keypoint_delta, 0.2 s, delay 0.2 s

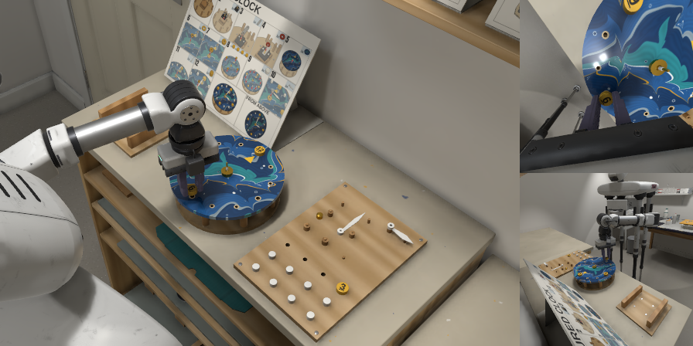R -127 938 873, 0 100 -1, 90 0 44, 22. Base. Camera 1020, 1 72 70, 100 -2 0

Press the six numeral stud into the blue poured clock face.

R498520499513501507493500497 B500500500
